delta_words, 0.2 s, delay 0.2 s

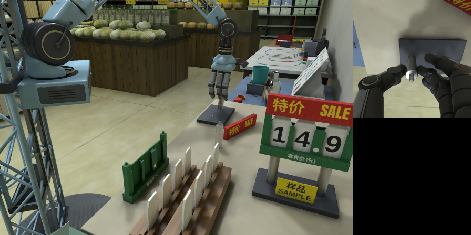R 209 366 1121, -1 100 1, -46 0 -89, 19, tips 0 -23 176, 30 34 178, 0 19 180, -30 35 178. Camera 466, 0 40 92, 100 0 0

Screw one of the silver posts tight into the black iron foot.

R left 1 down 2 away 1 cw 34 close 15t500511496i500500500m500483494r500500500
